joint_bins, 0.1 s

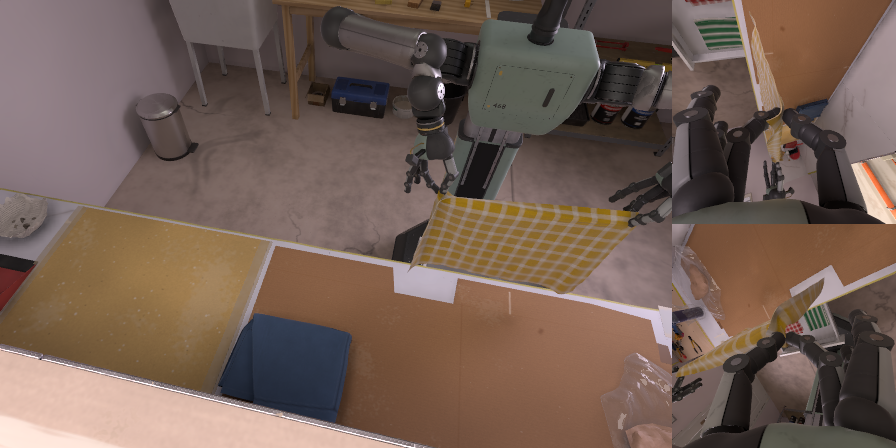R joints 134 57 -105 118 -72 26 -88, 507 -197 1234, 26 33 -91, -35 -84 -41, 0, tips 0 -8 146, 23 78 145, 0 9 148, -23 78 145. L joints 123 69 -92 119 -76 25 -34, 502 240 1236, 31 -43 -85, 94 1 34, 0, tips 0 7 145, 23 -77 145, 0 -9 148, -23 -77 146. Torso joints 787. Base. Camera 1230 -285 1979, -59 -14 -79, -23 97 1

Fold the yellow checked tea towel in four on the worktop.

128 128 128 128 128 128 128 0 128 128 128 128 128 128 128 128 128 128 128 128 128 128 128 128 128 128 128 0 128 128 128 128 128 128 128 128 128 128 128 128 128 128 128 128
